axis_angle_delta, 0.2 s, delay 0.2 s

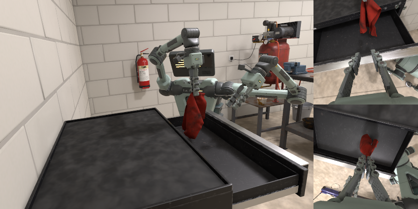R 531 159 1084, 10 10 -99, -70 -70 -14, 2. L 442 304 1016, 50 -50 -71, -71 -71 -1, 35. Camera 1367 451 1291, -83 -49 -28, -49 87 -7

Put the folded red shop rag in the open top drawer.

right gripper: 0.0
left position: 2.1 -3.4 -1.9; rotation: -0.47 -0.42 -0.78 0.1; gripper: 2.8
